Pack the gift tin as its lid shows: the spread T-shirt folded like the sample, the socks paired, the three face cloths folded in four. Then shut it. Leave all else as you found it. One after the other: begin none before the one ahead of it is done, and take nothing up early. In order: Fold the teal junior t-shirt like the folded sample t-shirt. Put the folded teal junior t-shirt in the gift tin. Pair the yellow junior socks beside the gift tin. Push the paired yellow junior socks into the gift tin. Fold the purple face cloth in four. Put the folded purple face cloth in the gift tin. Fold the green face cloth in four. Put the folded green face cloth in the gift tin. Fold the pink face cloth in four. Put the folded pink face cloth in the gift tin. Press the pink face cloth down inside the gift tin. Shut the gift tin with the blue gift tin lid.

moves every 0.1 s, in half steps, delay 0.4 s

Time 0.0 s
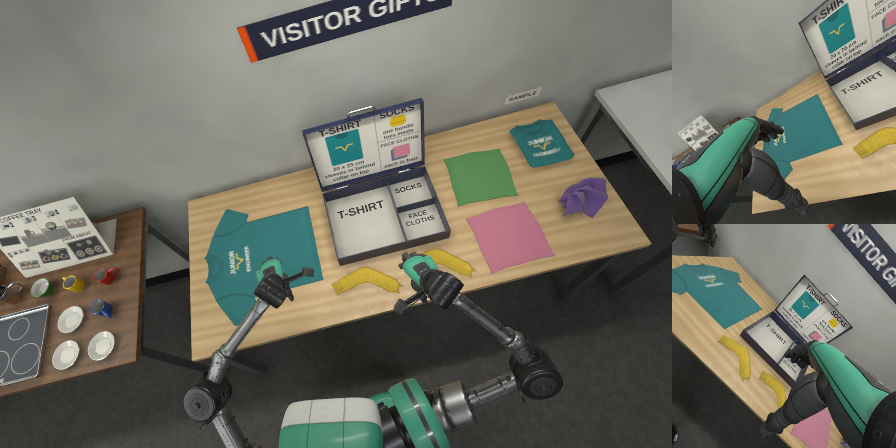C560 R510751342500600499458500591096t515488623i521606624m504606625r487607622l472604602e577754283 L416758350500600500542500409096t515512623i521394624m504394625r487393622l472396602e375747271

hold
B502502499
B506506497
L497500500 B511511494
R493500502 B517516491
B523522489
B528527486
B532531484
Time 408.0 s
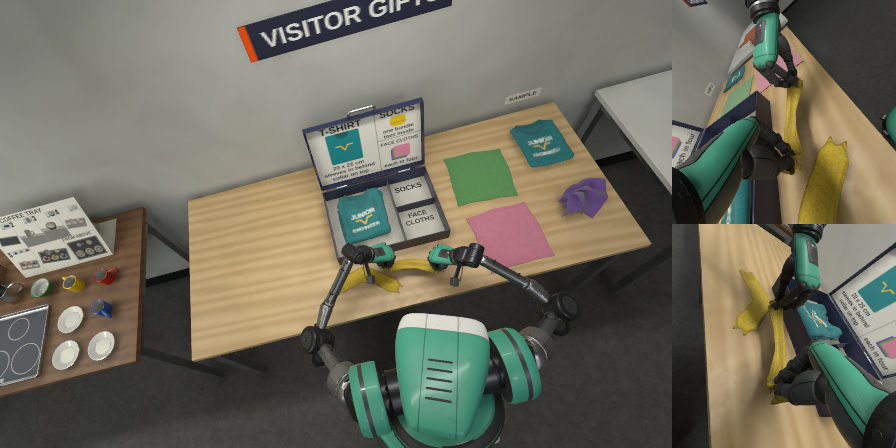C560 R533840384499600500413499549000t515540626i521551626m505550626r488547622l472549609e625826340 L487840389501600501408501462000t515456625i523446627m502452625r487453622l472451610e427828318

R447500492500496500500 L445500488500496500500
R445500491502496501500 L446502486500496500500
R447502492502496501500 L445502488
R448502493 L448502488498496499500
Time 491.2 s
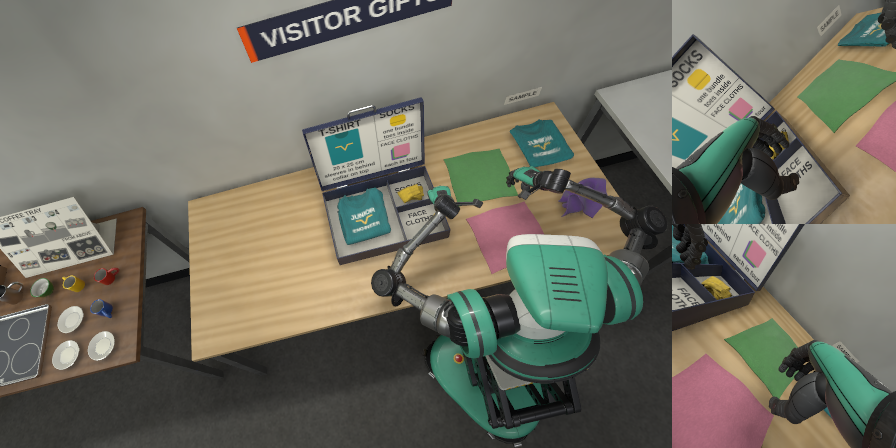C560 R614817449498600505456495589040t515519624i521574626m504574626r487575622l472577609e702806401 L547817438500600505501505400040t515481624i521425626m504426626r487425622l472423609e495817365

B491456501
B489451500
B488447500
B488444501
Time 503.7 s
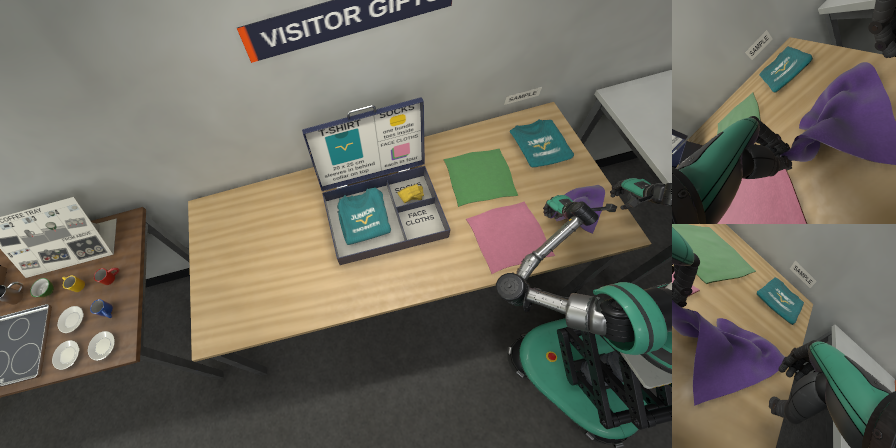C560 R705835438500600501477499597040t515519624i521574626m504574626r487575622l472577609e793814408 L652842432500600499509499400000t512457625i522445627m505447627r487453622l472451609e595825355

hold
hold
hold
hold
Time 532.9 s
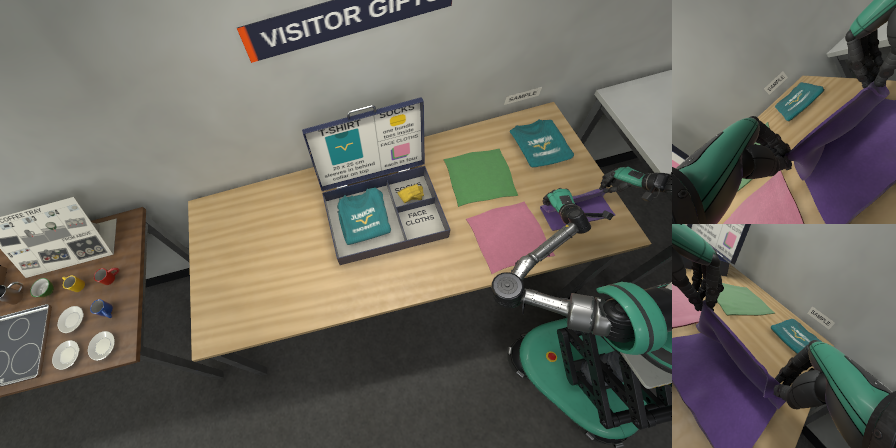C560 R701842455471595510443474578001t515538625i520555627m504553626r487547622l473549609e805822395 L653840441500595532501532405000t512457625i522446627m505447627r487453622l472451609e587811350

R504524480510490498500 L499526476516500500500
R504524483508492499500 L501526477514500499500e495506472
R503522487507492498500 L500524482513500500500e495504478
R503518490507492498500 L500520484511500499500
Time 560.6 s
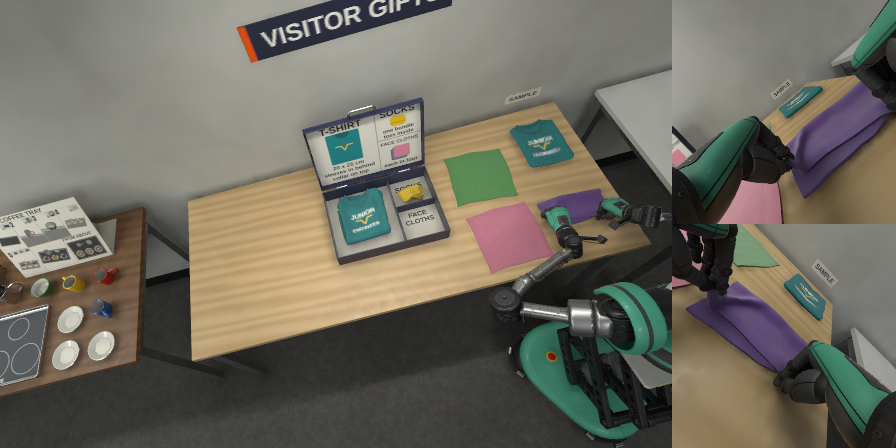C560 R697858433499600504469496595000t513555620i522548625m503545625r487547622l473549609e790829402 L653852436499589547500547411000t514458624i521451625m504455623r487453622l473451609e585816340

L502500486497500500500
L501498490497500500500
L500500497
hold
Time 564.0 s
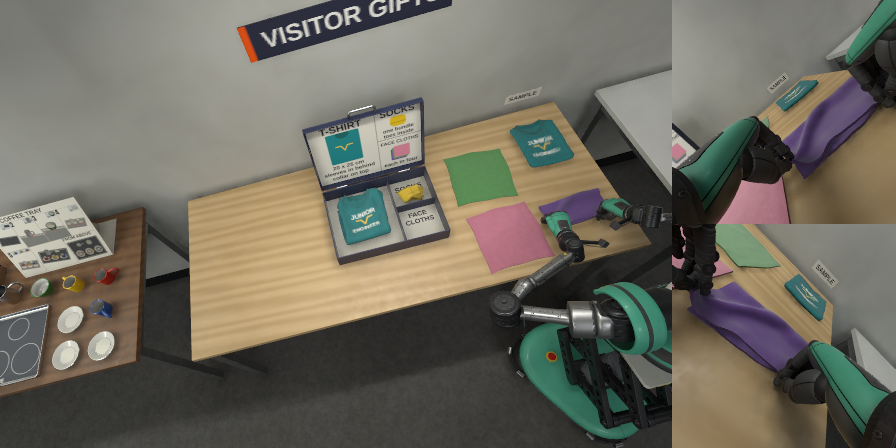C560 R698857432499600504468496595000t514555618i522549624m503550623r486557622l471560610e791828402 L652852429500592539500539408000t513459623i521444626m504446624r486441623l470439611e583813336

R502494494500498500500t500497500 L499498502
R501494496 L498498499497500500500i500500501m500497500
R500496497500498500500 L498498499i500503501m500500501
Li500504501m500501501
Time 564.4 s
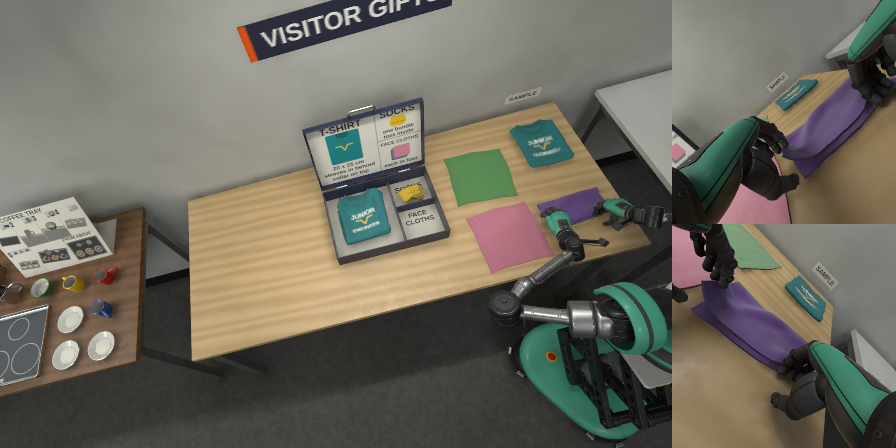C560 R698856432499600504466496594033t515523624i522571625m504571625r487572621l472573609e791828402 L652851429500592538500538408045t515482624i520421624m504423625r487426621l472424610e583813337

Li500505501m500502501
Li500505501m500503500
Lm500503500
Li500503500m500503500
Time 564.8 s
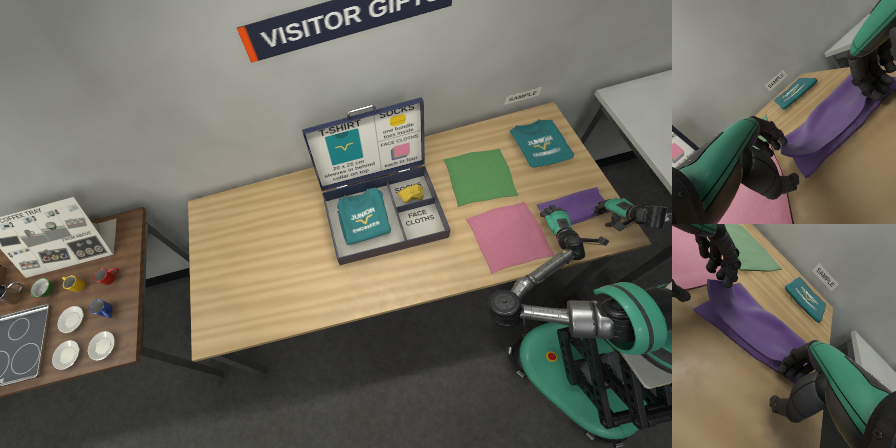C560 R698855431499600504465496594036t515521624i521572625m504572626r487573621l473575609e792828402 L651851429500593537500537407046t515481624i521420624m504420625r487425622l472423610e583813337

R503496500 L497498500i500502500
R508490496500496500500 L492496501497502500500
R515480494500490500500e523480498 L484492500493504499500i501500500
R522470492500486500500 L477486499489508501500i500499500
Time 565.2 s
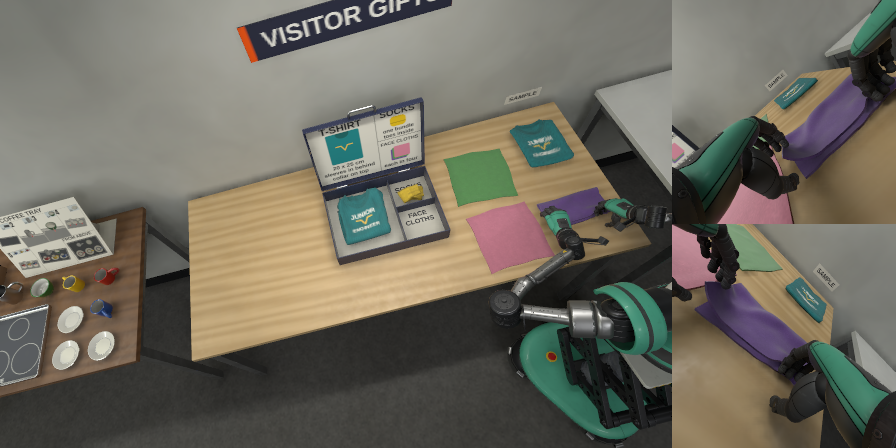C560 R698855431499600504465496594036t515521624i521572625m504572626r487573621l473575609e792828402 L651851429500593537500537407041t515481624i521426625m504424625r487425622l472423610e583813337

R528466492500486500500 L476484501489510501500
R529470493499486502500 L483484502489512501500
R528476495500488500500 L492482504489516501500
R525480495500490500500 L496480507490518502500
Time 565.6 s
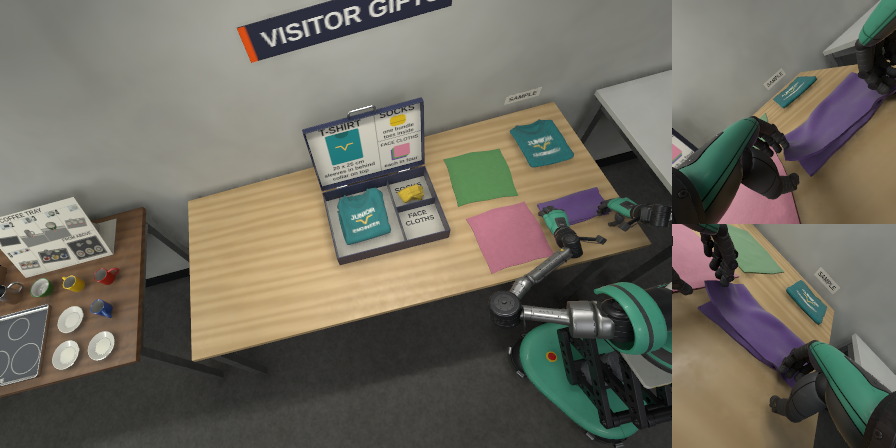C560 R701851430499600504459496591036t515521624i521572625m504572626r487573621l473575609e796824401 L648850429500595533497533405040t515481624i521426625m504425625r487425622l472423610e582810335

R524482496500492500500 L499480507493520502500
R523484498500494500500 L502480507493520502500
R521486499502494501500 L502480507493520502500
R520486498502494501500 L502482507492520504500e500484513
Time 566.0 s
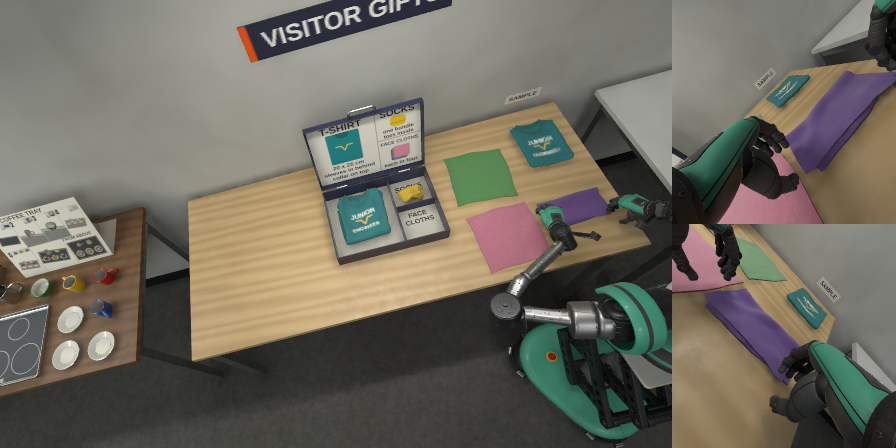C560 R707846429499600504452496587036t515521624i521572625m504572626r487573621l473575609e803820398 L646846430503597525487525404040t515481624i521426625m504425625r487425622l472423610e581806334

R520486498500492500500 L503482505493520502500
R518488500500492500500 L503482505493520502500
R518490500502494501500 L503484505493520502500
R517490498502494501500 L504486508493520502500
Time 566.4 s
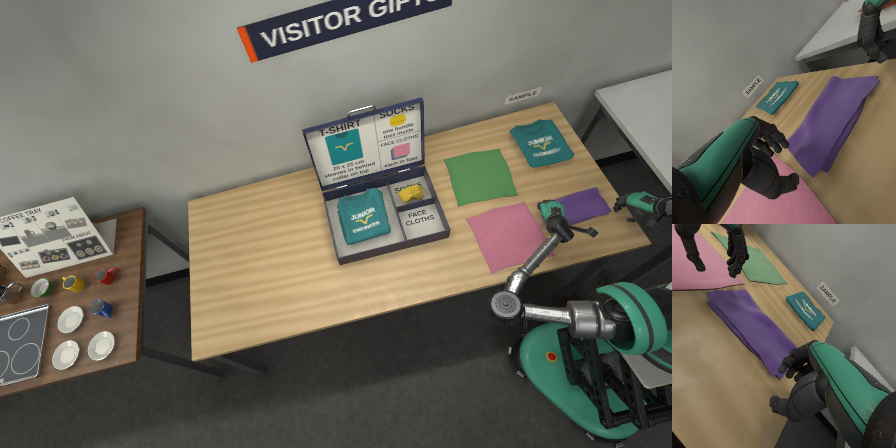C560 R711843429498600505447495585036t515521624i521572625m504572626r487573621l473575609e809817395 L646843431504598519472519406040t515481624i521426625m504425625r487425622l472423610e581803336

R516490500502494501500 L504488508493518502500
R516492500500492500500 L505492507493518502500
R517492498500494500500 L505496507493520502500
R517492498502496501500 L506496508495520503500
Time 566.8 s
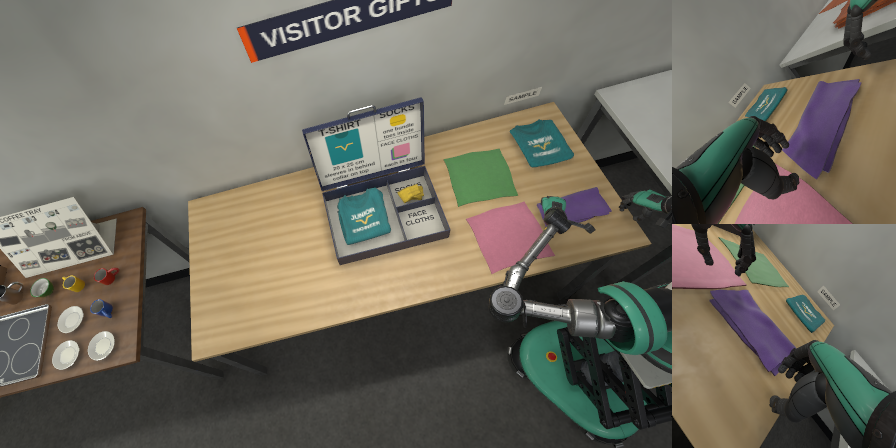C560 R715841429497600505443494582036t515521624i521572625m504572626r487573621l473575609e814813391 L647839432505599513458514410040t515481624i521426625m504425625r487425622l472423610e581802339

R517494498502496501500 L506498508497520503500
R517494498 L509498508497520503500
R517494498500498500500 L509500508499520502500
R516494500500496500500 L514500509499522502500
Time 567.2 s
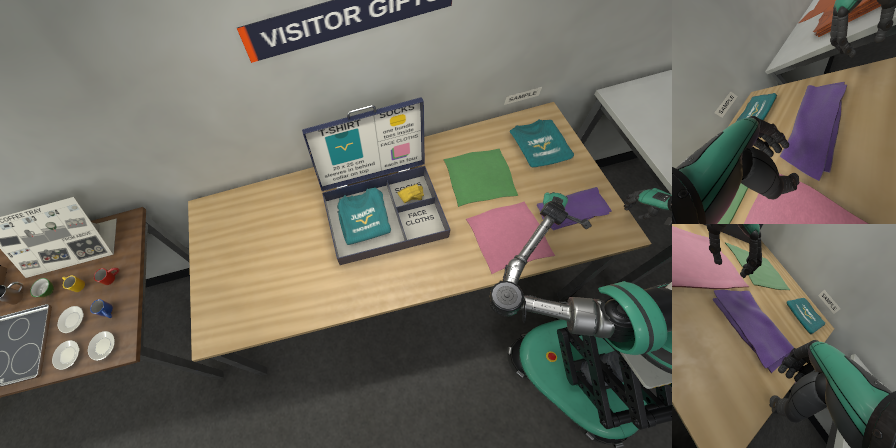C560 R719839428496600506440493580036t515521624i521572625m504572626r487573621l473575609e818810387 L648838434505600508446509417040t515481624i521426625m504425625r487425622l472423610e582802343

R516494500 L514500509499522502500
R514494499502498501500 L517498511499520502500
R515494497502498501500 L518498510499520502500
R515496497 L521500509497520503500
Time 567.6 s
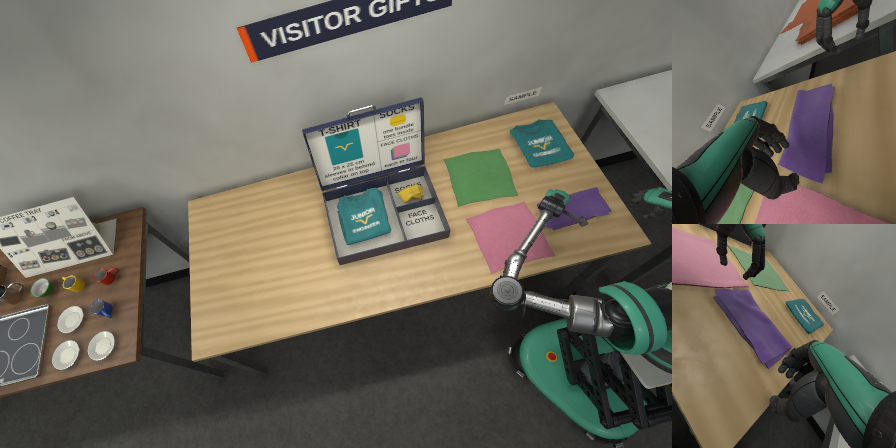C560 R722838428496600506438493578036t515521624i521572625m504572626r487573621l473575609e821806383 L650838435504600506433507426040t515481624i521426625m504425625r487425622l472423610e584803348

R514496499499498502500 L521500509499520504500
R514496502500496500500 L522500511499520502500
R514494502502496501500 L521498512499522502500
R514496502 L524498512499522502500
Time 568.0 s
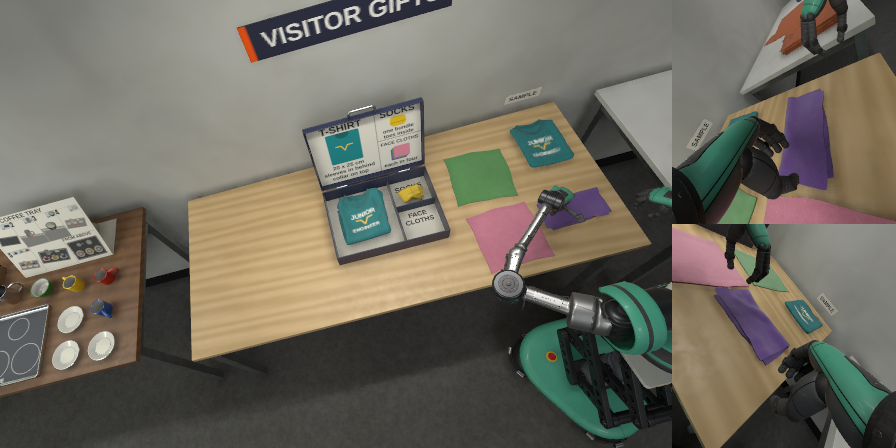C560 R725837428495600507437492577036t515521624i521572625m504572626r487573621l473575609e824803379 L654838437503600504422505437040t515481624i521426625m504425625r487425622l472423610e587804354

R513496500500498500500 L527498512499520502500
R513496500500498500500 L528500513500520503500
R513496500500496500500 L528500513500520503500e524494533
R513498500 L529500512499520502500
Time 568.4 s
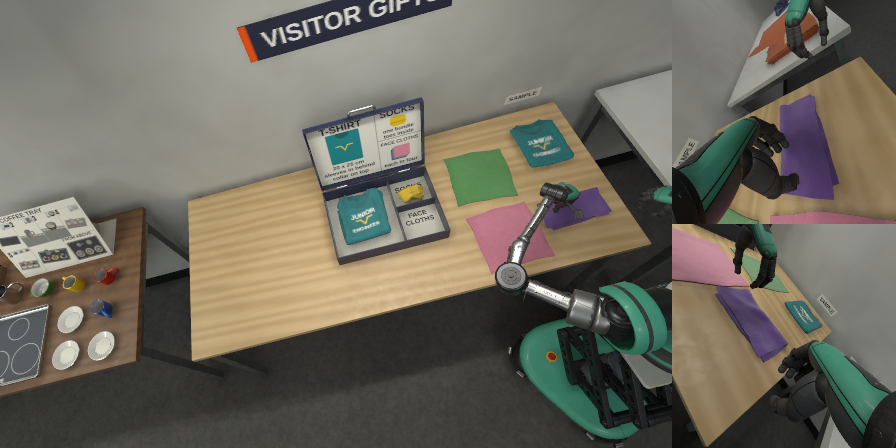C560 R728836428494600507435491576036t515521624i521572625m504572626r487573621l473575609e827799375 L659838440502600502413503450040t515481624i521426625m504425625r487425622l472423610e591805361

R511498499502498501500 L529498512499520502500
R510498498 L526500509499518502500
R508498499499498502500 L521498509499514502500
L515500507499510502500
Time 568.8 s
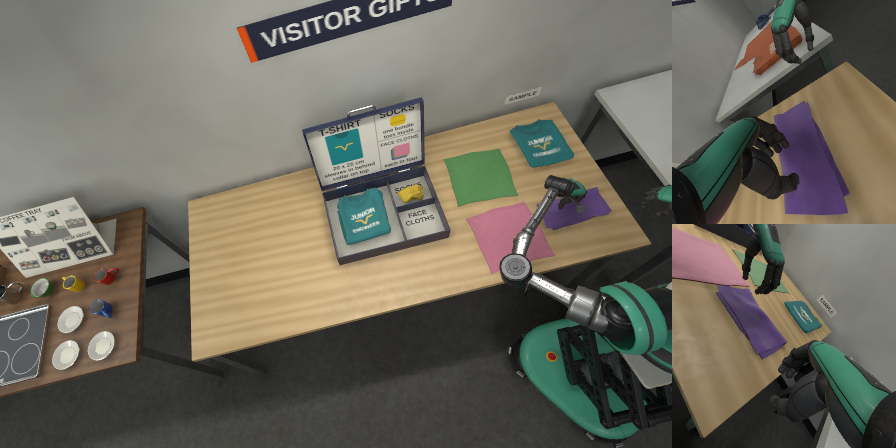C560 R731836429494600507434491574036t515521624i521572625m504572626r487573621l473575609e828795372 L665838443501600501407501463040t515481624i521426625m504425625r487425622l472423610e596805368

R503500500 L509500505500506500500
R503500500 L504498501
hold
hold
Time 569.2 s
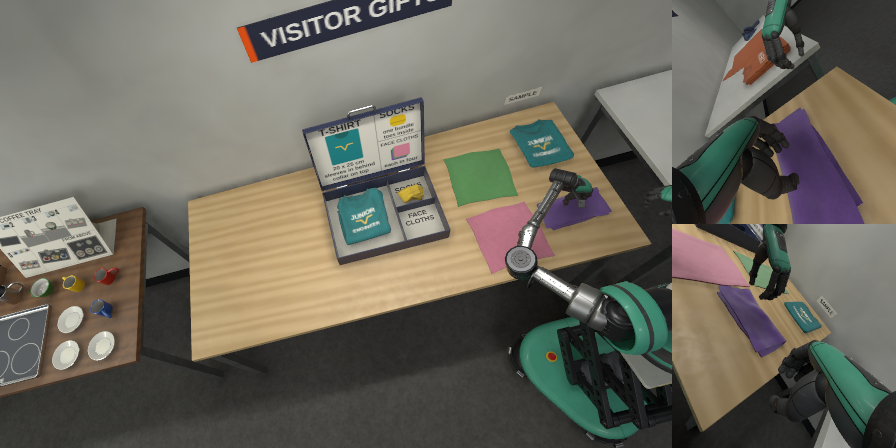C560 R732835428493600507433490573036t515521624i521572625m504572626r487573621l473575609e829793370 L670838445500600500403500474040t515481624i521426625m504425625r487425622l472423610e601805373

L500500500
hold
hold
R493500499 L497502495
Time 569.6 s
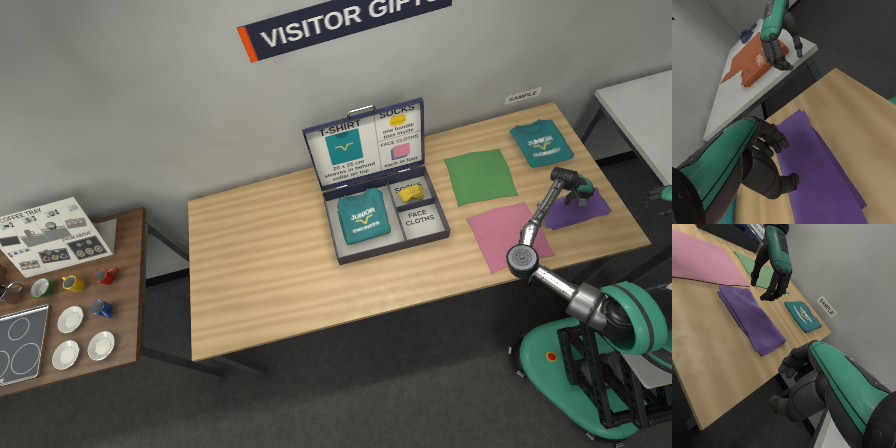C560 R733836428493600507433491574036t515521624i521572625m504572626r487573621l473575609e829792369 L670838445500600500403500475040t515481624i521426625m504425625r487425622l472423610e602805373

R484502500501500498500 L494506485501500496500
R473504504498502496500 L491510477502500491500
R464506509495502496500 L486514470503500490500
R459510512495502496500 L484518466503500487500
R456514515494502495500 L485520464504500485500
R454516514494502495500 L486520467504500485500
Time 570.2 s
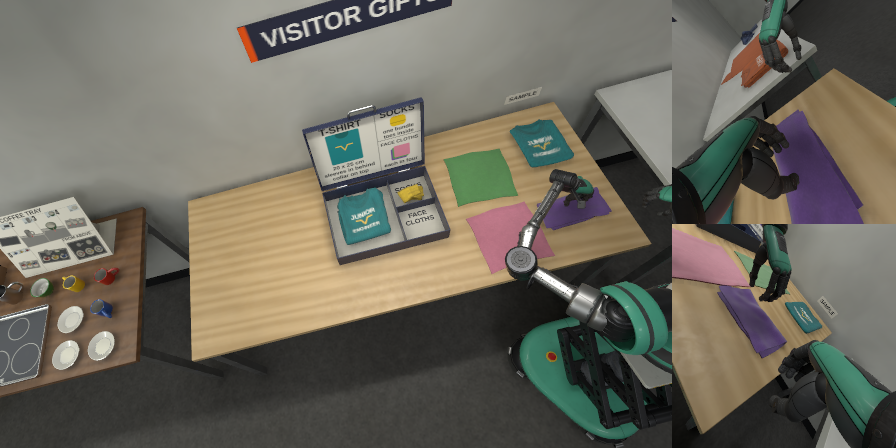C560 R730836429494600506433492574036t515521624i521572625m504572626r487573621l473575609e827797374 L669839442503600501403503475040t515481624i521426625m504425625r487425622l472423610e599807370

R454516514495502493500 L486520470503500484500
R457518514495502493500 L486520473502502486500
R457520514494502495500 L489520475502502486500
R459522512494502495500 L493520481503500487500
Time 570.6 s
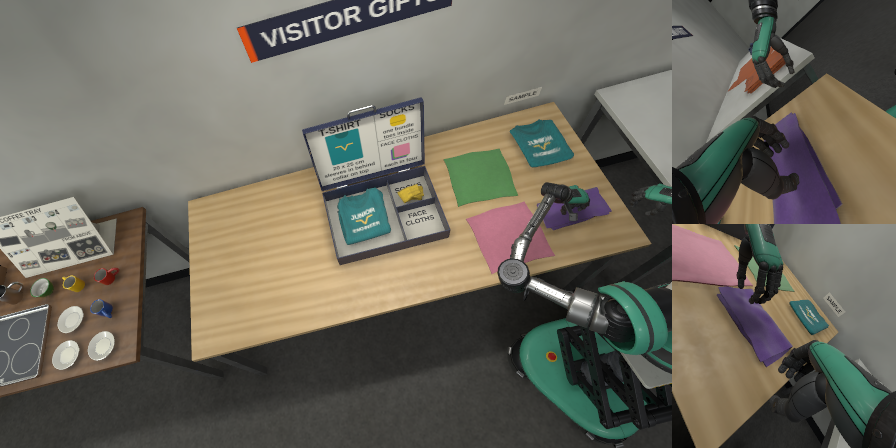C560 R721839432498600502434497575036t515521624i521572625m504572626r487573621l473575609e818809387 L667843435513599504404513475040t515481624i521426625m504425625r487425622l472423610e593811361

R461524512495504496500e453518534 L492520485502500491500
R461526512495504496500e457514529 L495518488501500496500e491500482
R464530512495506496500 L496520489
R468528510495506496500 L496516492
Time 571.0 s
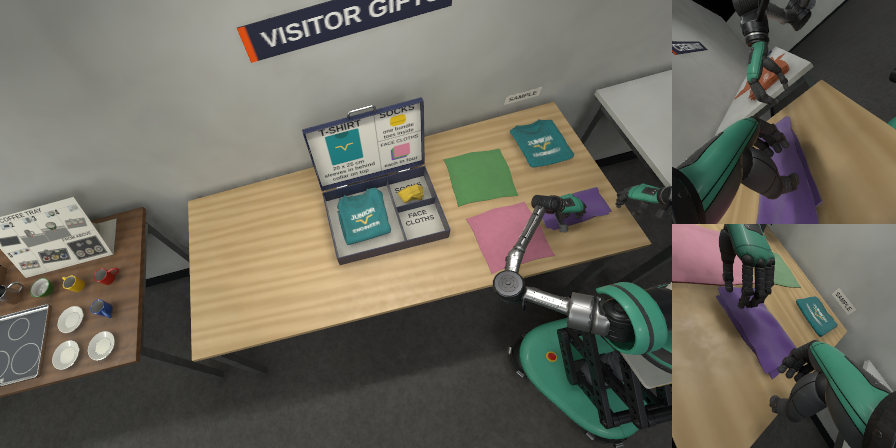C560 R712843434502600497435504576036t515521624i521572625m504572626r487573621l473575609e807817396 L665848430523597506406524476040t515481624i521426625m504425625r487425622l472423610e589814353

R475526508497504497500 L497514495
R481520507498502499500 L498510496
R486516504498502499500 L500508497
R493508502
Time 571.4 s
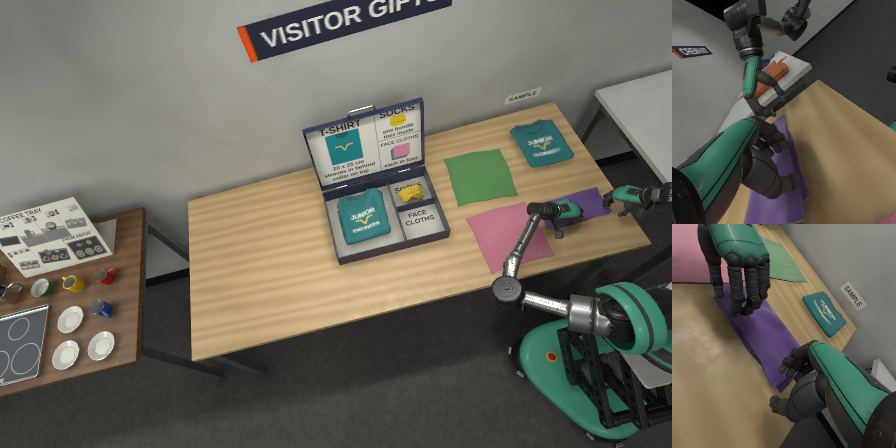C560 R704849436506600493438509578036t515521624i521572625m504572626r487573621l473575609e798820402 L664852428525597507406526476040t515481624i521426625m504425625r487425622l472423610e588815350

hold
R500498500500500500500 L500500500
hold
hold
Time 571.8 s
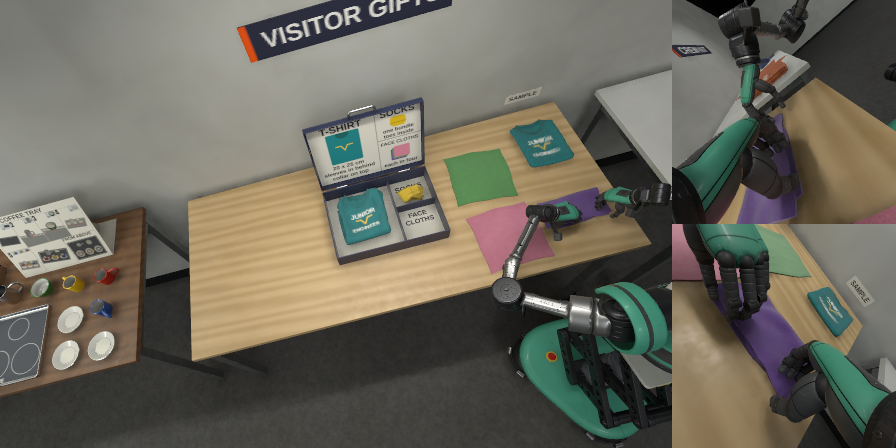C560 R701853438507599492439511579036t515521624i521572625m504572626r487573621l473575609e795822403 L663853427525597507406526476040t515481624i521426625m504425625r487425622l472423610e588815349

R501504498 L500504500
R501508498 L500510500
R500512500 L500512500
R500510500 L500512500
R500508500 L500508500
L501504498
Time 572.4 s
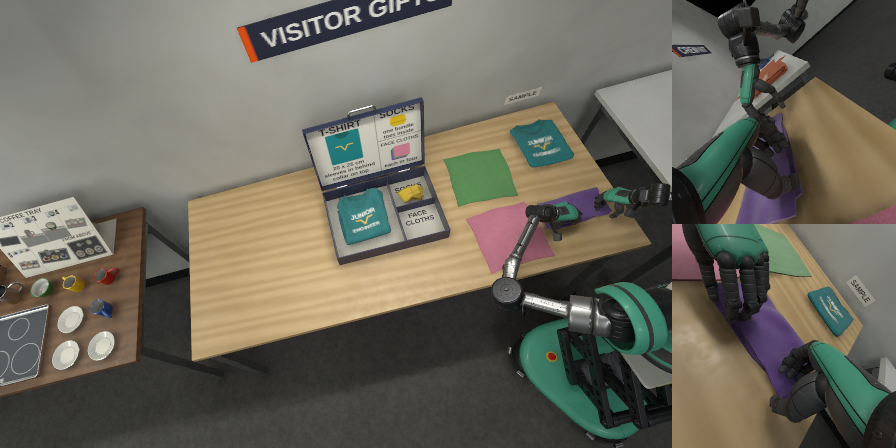C560 R701854438507599492439511579036t515521624i521572625m504572626r487573621l473575609e795822403 L663855428525597506406526476040t515481624i521426625m504425625r487425622l472423610e588816349

hold
hold
L500504500
R500502500 L500506500
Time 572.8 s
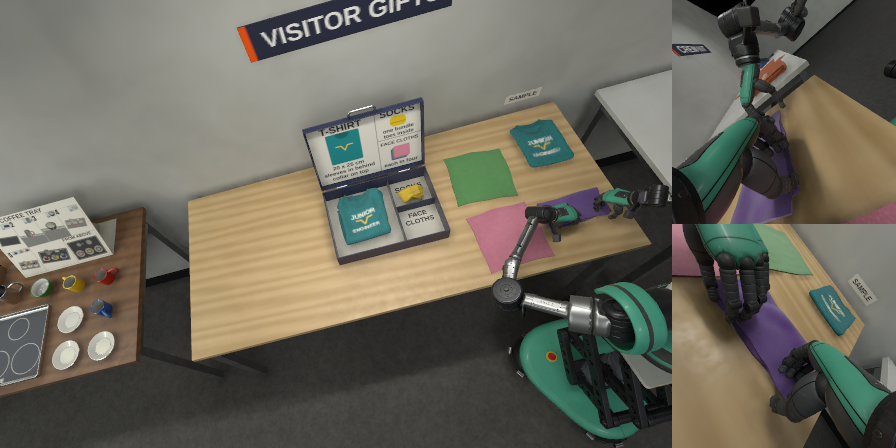C560 R701855438507599492439511579036t515521624i521572625m504572626r487573621l473575609e795823402 L663856428525597507406526476040t515481624i521426625m504425625r487425622l472423610e588816349

L500506500
hold
Ri499500500
hold
Rm500501499
R503500503 Lt500502500
R506500505
R509502508
R510500506i501501500m500500501
R510500506 Lt500502501
R508500506
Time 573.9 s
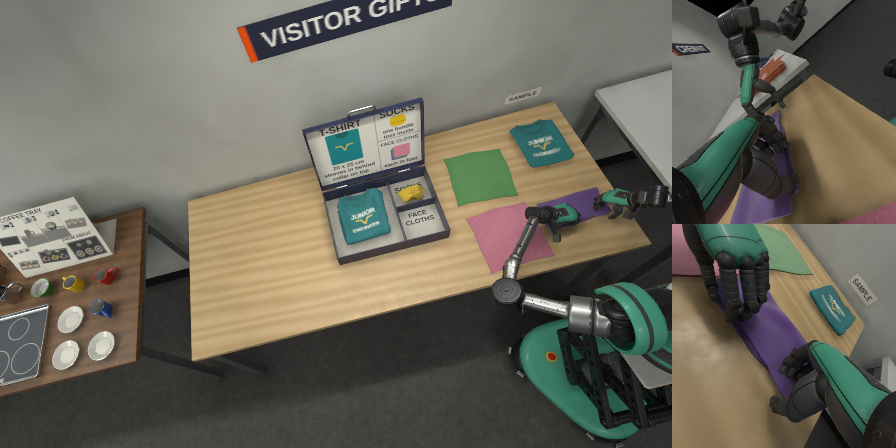C560 R702855438507599492439510579036t515521624i520572625m504573624r487573621l473575609e795823402 L663856427524597507406525476039t515480624i521426625m504425625r487425622l472423610e588816349

R509500508m500499500
R509500508
hold
Ri499500500 Lt500503500
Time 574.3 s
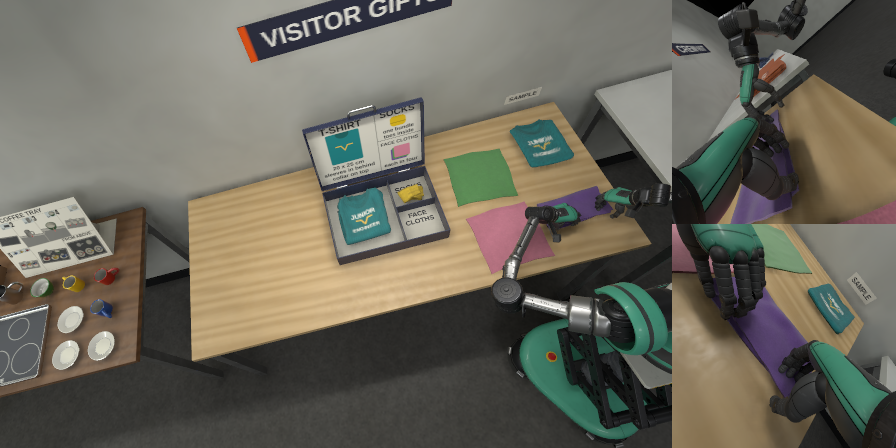C560 R703855439506599492439510579037t515521624i521573625m504573625r487573621l473575609e797822401 L663856427524597507406525476039t515480624i521426625m504425625r487425622l472423610e588816349

hold
hold
R503492500502500501500 L502496501500500500500t501506500i500497500m500497500r500497500l500497500
R505482497505500504500 L503484505500500503500t501507501
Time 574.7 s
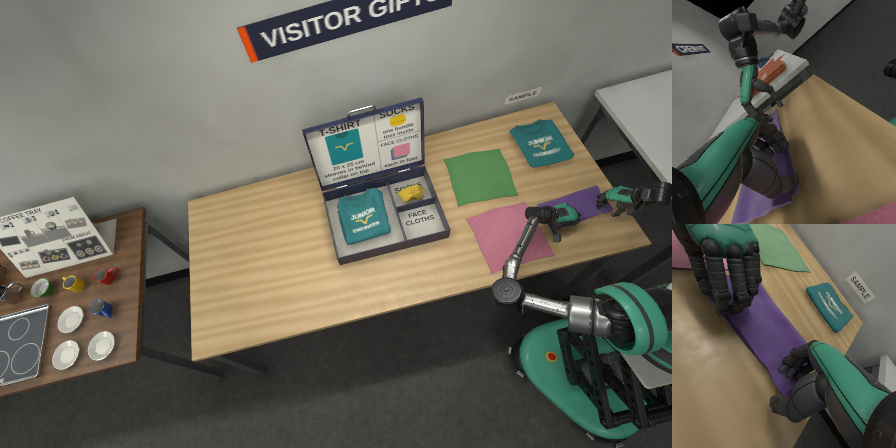C560 R705855440507599492439510579036t515521624i521573625m504572625r487573621l473575609e798822401 L663856427524597507406525476040t515480624i521426625m504425625r487425622l472423610e588816349

R511472493506500505500i500499500 L505470509498500506500
R518466491509500505500 L508462512498500509500t500502500
R523462488509498505500 L511466515498500509500t499498499
R528464485506496505500 L515474520497500510500t499497499
R533464486505496504500 L516478524497498510500
R537466487503496503500 L517482527498498512500t500499500
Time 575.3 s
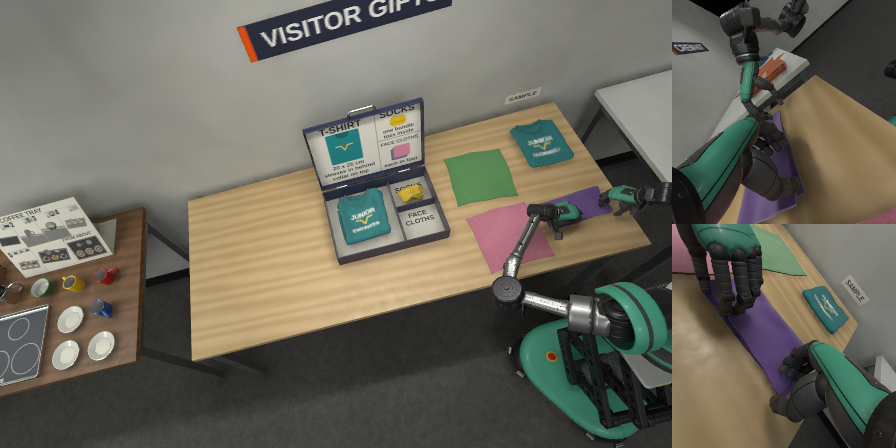C560 R706851439504600495439506579036t515521624i521572625m504572625r487573621l473575609e801820399 L664852429521598505406522476049t516487625i521423625m504423625r487423622l472420610e589814352

R541468485503494503500 L518484528498500512500
R547472482505494504500 L521486531498500512500
R552476481505496504500 L524488533498498512500
R554478482502496504500 L524490533497498510500
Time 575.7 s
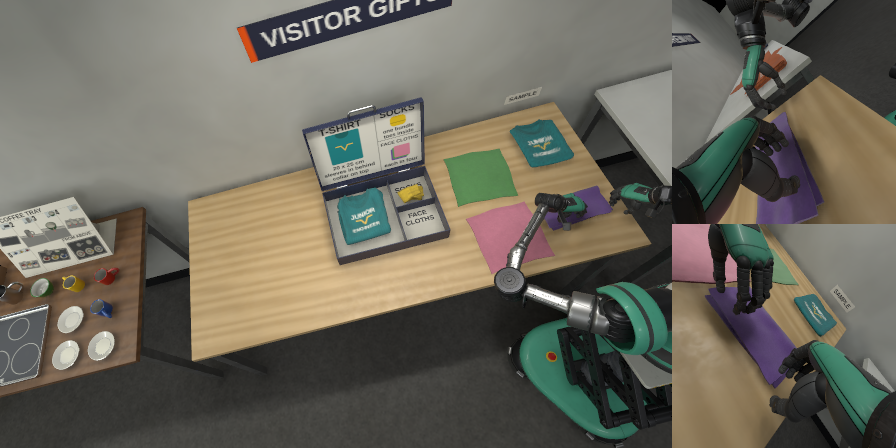C560 R712844437501600500437500578036t515521624i521572625m504572625r487573621l473575609e809815395 L667847433514599504404515475046t515484624i521423625m504422625r487423622l472420610e593812360

R551482483502496504500 L523492532497500510500e531482541
R544486485503496503500 L520496529498500509500e526482535
R534492487 L515498523e521490525
R525496492500498500500 L510498516500498503500
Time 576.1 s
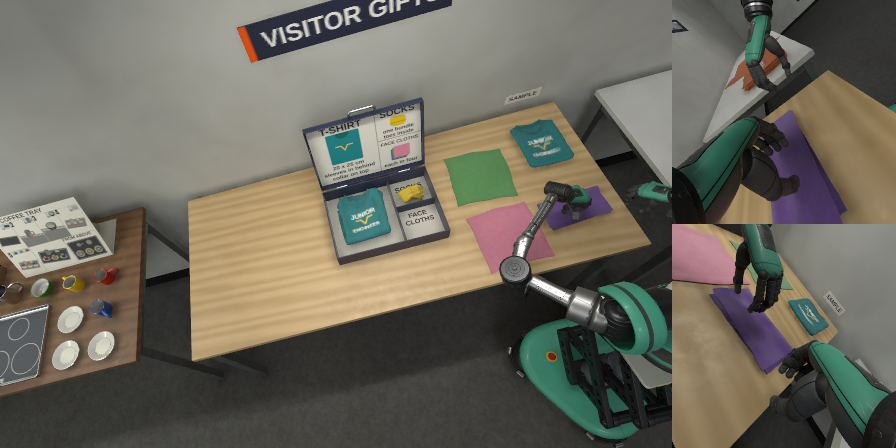C560 R723838433498600504435496576036t515521624i521572625m504572625r487573621l473575609e821807384 L671844440506600502404506474046t515484624i521423625m504422625r487423622l472420610e599810369

R512498495 L505498509500500503500
hold
hold
hold
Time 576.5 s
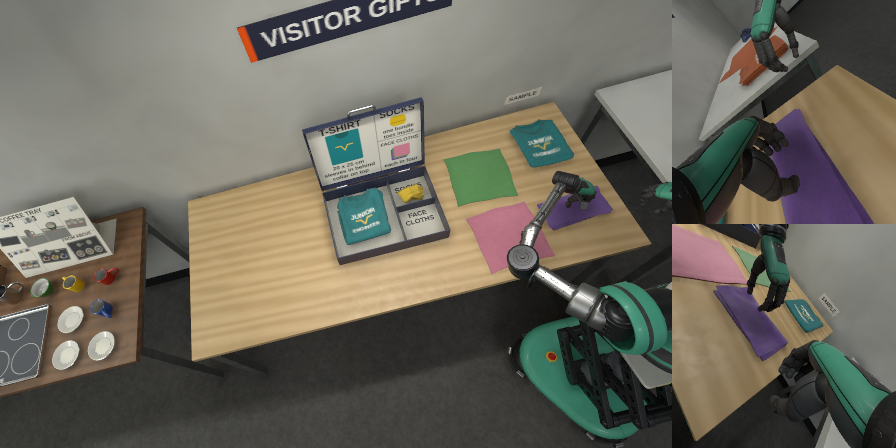C560 R731836431496600505433494574036t515521624i521572625m504572625r487573621l473575609e827797374 L674844446501600500404501474046t515484624i521423625m504422625r487423622l472420610e604807375

L500504500t500504500i500496500m500496500r500496500l500496500
L503510500
L504516501
L503520503
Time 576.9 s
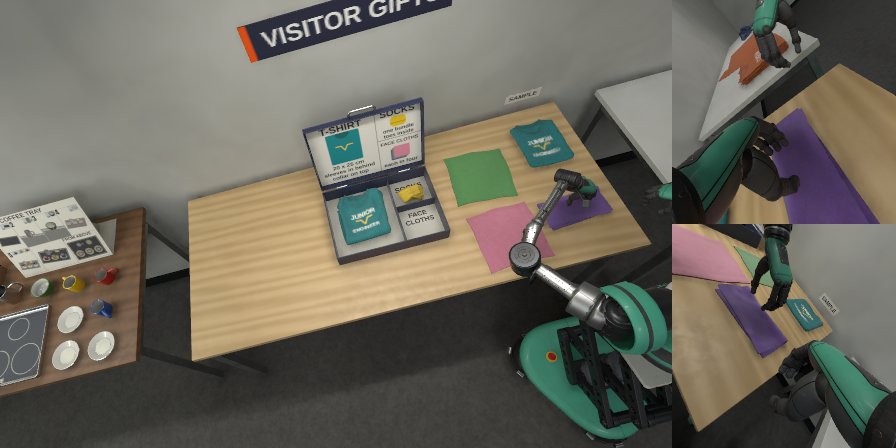C560 R732836430496600505433494574036t515521624i521572625m504572625r487573621l473575609e828797373 L675844447500600500403500474046t515484624i521423625m504422625r487423622l472420610e604807376

L503526503r500499500
L505528504
L505524504
L505520504
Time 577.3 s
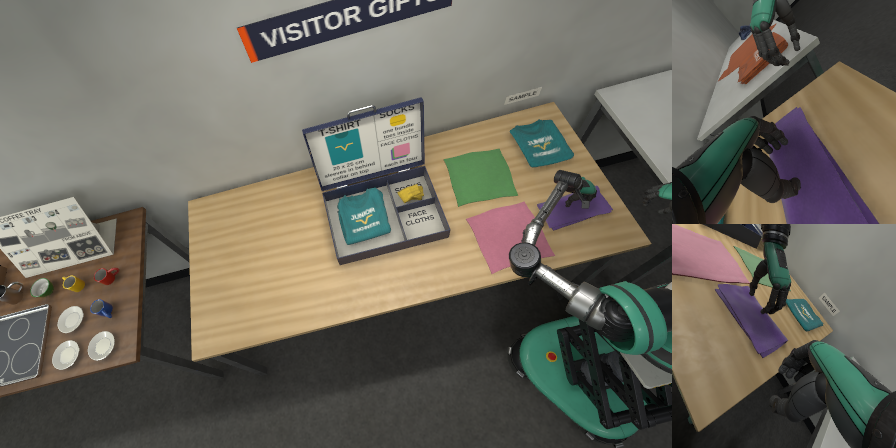C560 R732836430496600505433494574036t515521624i521572625m504572625r487573621l473575609e828797373 L675847447500600500403500474053t515487624i521419625m504419625r487419622l472417610e605808376

L504516501
L503512500
hold
hold
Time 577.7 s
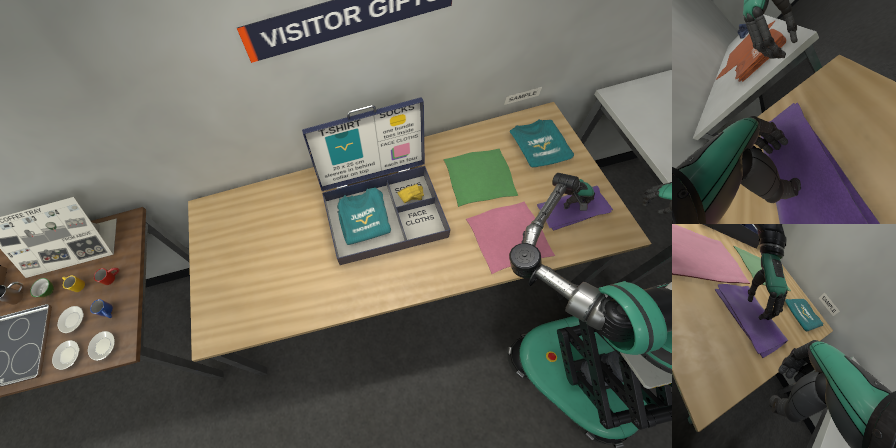C560 R732836430496600505433494574036t515521624i521572625m504572625r487573621l473575609e828797373 L676852448500600500403500474054t515488624i521419625m504419625r487418622l472417610e606811376

hold
L500504500
L500510500
L500512500
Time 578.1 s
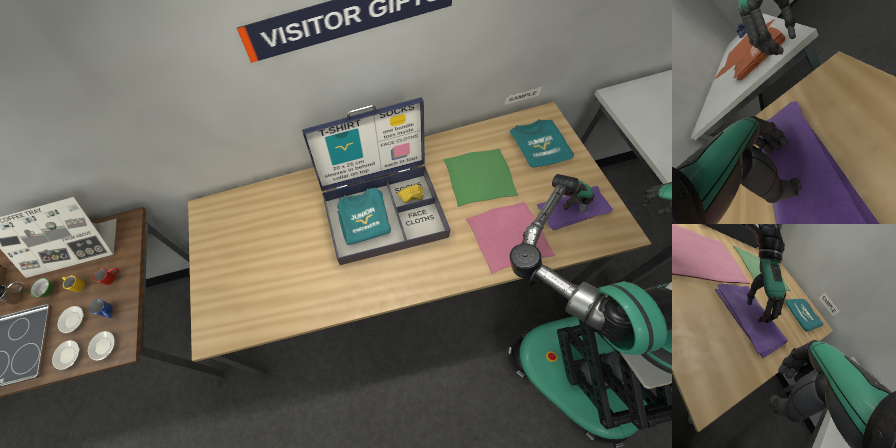C560 R732836430496600505433494574036t515521624i521572625m504572625r487573621l473575609e828797373 L677854448500600500403500474054t515488624i521419625m504419625r487418622l472417610e606811376

L500512500
hold
hold
hold
hold
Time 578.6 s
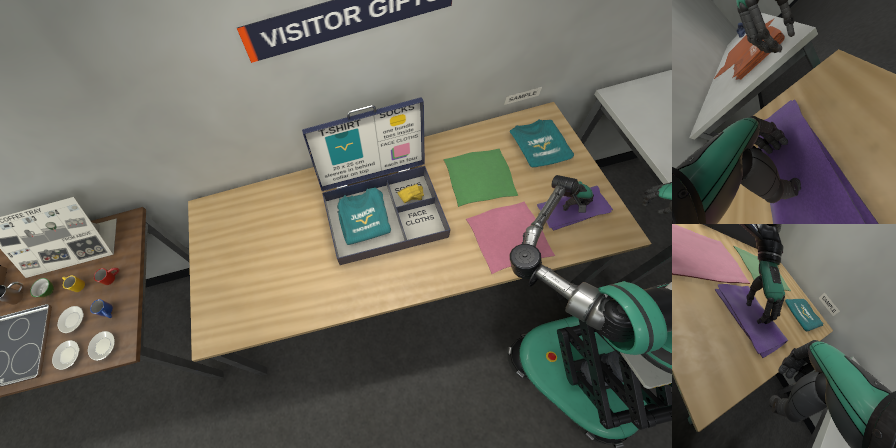C560 R732836430496600505433494574036t515521624i521572625m504572625r487573621l473575609e828797373 L677856448500600500403500474054t515488624i521419625m504419625r487418622l472417610e607812376

L500502500
L500506500
hold
hold
hold
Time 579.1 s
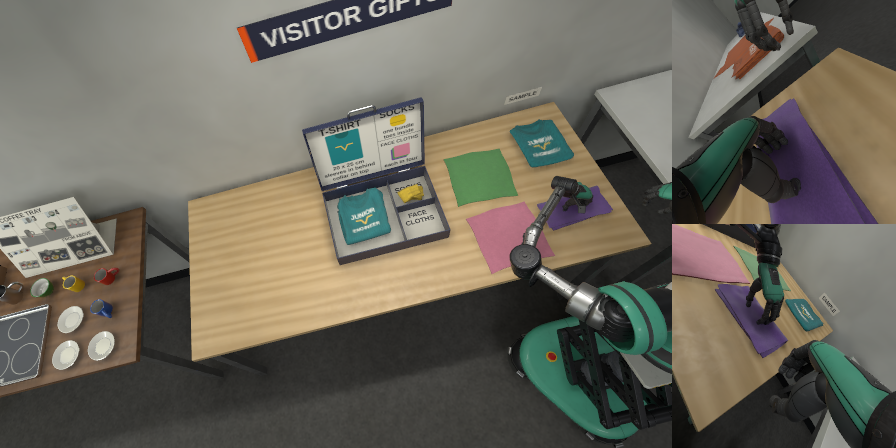C560 R732836430496600505433494574036t515521624i521572625m504572625r487573621l473575609e828797373 L677856448500600500403500474054t515488624i521419625m504419625r487418622l472417610e607813376

L498504499
hold
L500504500
Lt500500501
Lm500500501
hold
